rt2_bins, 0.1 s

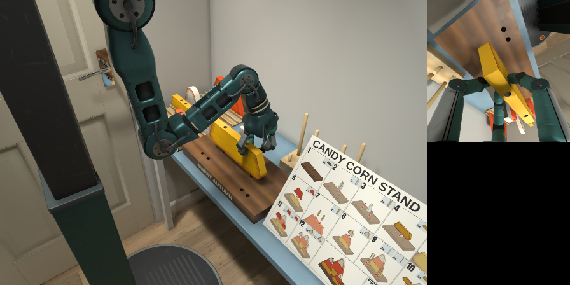R 376 -51 156, -2 19 -98, -56 81 17, 27, tips 0 -20 150, 23 13 152, -16 9 150. Base. Camera -94 -629 780, 39 67 -63, 86 -51 -2

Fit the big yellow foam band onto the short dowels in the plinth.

0 130 128 127 128 128 128 235 128 128 128 128 128 128 128 128 128 128 128 128
